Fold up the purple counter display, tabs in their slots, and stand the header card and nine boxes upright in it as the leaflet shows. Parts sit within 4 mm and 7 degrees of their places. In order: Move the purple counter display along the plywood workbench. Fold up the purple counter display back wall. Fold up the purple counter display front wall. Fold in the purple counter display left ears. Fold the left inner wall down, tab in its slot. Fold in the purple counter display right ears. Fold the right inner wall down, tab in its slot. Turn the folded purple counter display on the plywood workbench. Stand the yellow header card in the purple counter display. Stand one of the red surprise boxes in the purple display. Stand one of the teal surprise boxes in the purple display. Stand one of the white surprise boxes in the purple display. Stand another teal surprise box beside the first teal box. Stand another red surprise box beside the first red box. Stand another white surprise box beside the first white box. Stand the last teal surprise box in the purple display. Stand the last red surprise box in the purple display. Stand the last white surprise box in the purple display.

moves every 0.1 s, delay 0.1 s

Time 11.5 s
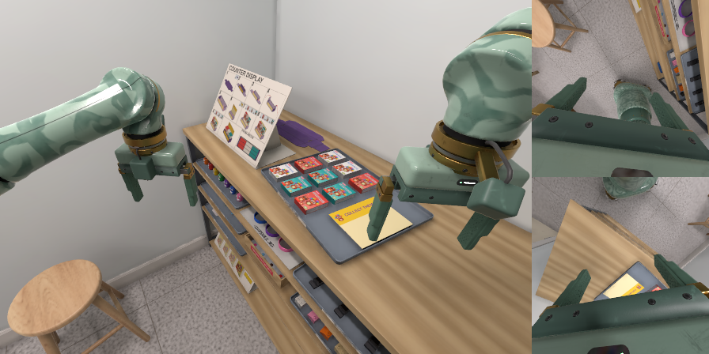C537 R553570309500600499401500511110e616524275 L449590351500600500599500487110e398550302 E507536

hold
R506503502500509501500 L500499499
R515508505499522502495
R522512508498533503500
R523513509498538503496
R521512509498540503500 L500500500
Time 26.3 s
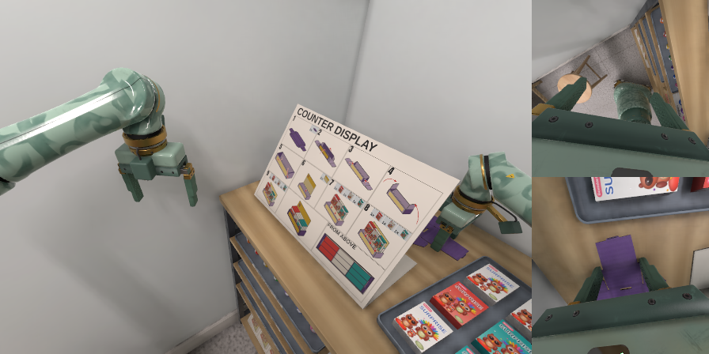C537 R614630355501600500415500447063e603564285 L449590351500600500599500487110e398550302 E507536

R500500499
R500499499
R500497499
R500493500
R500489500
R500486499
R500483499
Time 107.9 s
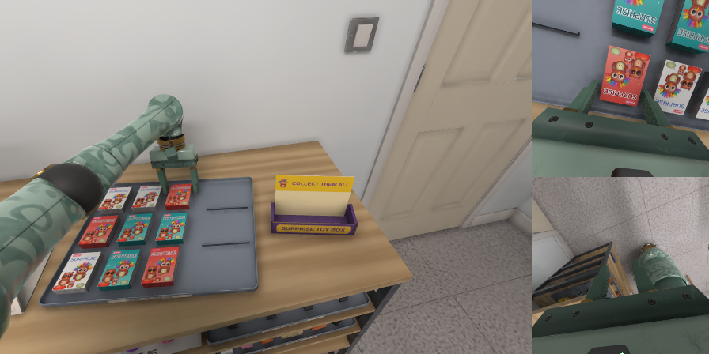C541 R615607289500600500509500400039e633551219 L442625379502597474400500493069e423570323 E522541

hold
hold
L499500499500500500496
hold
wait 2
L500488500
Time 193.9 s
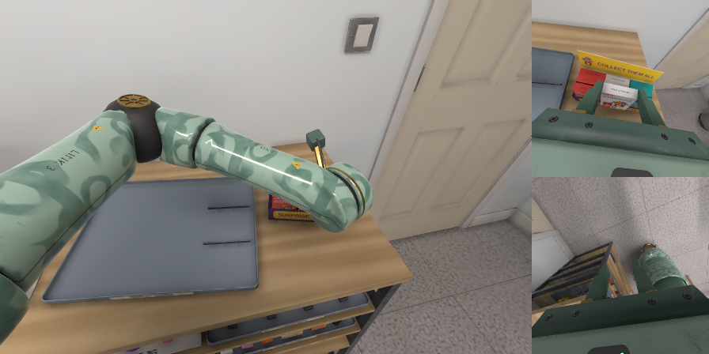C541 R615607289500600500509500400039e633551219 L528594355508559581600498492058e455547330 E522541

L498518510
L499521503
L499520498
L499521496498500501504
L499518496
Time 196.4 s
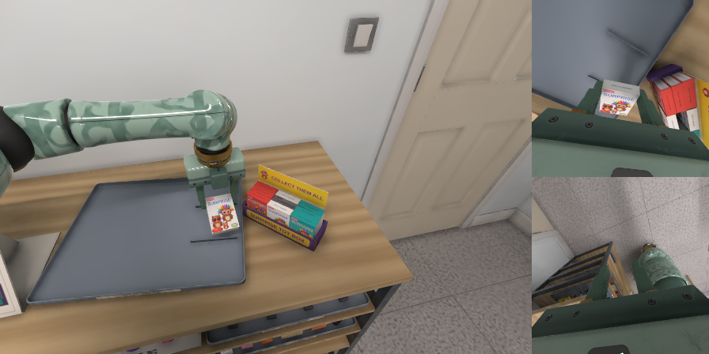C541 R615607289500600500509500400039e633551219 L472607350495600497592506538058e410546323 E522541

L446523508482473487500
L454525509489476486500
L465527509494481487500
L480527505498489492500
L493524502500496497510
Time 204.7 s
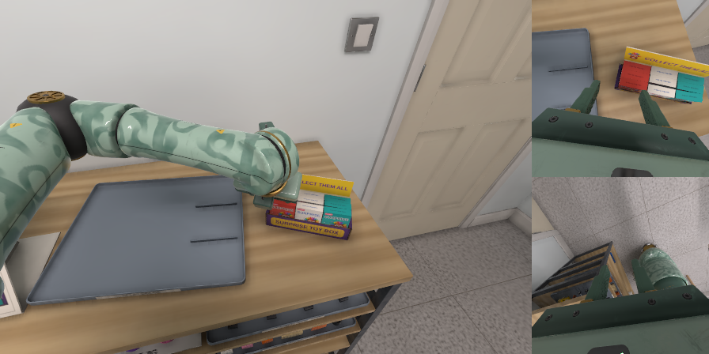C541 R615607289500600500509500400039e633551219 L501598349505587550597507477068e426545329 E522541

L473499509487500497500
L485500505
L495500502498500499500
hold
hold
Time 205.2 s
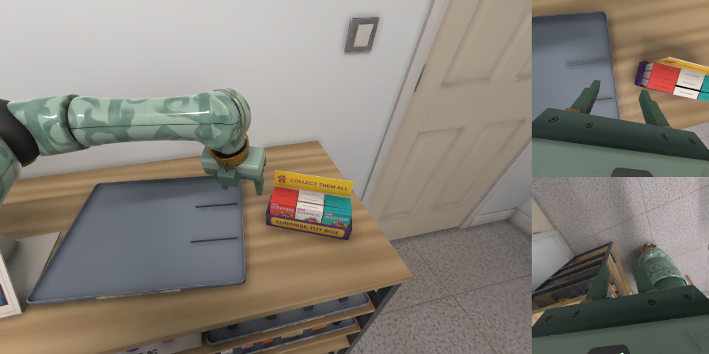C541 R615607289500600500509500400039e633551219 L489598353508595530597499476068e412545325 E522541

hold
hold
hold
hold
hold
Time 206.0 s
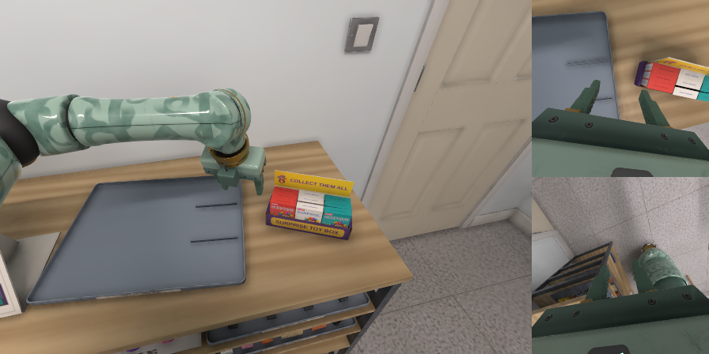C541 R615607289500600500509500400039e633551219 L489598353508595530597499476068e412545325 E522541

done
